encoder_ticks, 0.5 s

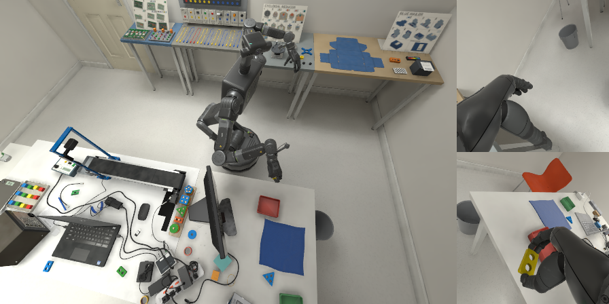R joints 27 60 -10 119 33 -102 65, 452 -430 126, -1 0 -100, 72 -69 0, 47, tips 15 15 124, 24 78 125, 6 78 125, -10 43 56, -22 42 51. L joints 77 130 -72 124 124 -54 -38, 250 472 209, 0 0 -100, -91 42 0, 96, tips 15 12 123, 21 -106 124, 4 -106 125, -13 -107 122, -28 -104 102. Torso joints 220. Base. Camera 400 -887 1163, -24 41 -88, 89 45 -3
2355,2728,1935,3404,2427,889,2785,47,15,15,124,24,78,125,6,78,125,-10,43,56,-22,42,51,2923,3529,1226,3459,3453,1436,1619,96,15,12,123,21,-106,124,4,-106,125,-13,-107,122,-28,-104,102,220,0,0,2048

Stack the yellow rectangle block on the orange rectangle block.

2353,2729,1937,3406,2427,890,2785,32,16,31,121,23,70,124,6,70,124,-10,43,56,-22,42,51,2924,3531,1225,3460,3453,1436,1618,96,15,12,123,21,-106,124,4,-106,125,-13,-107,122,-28,-104,102,220,-99,-30,2048
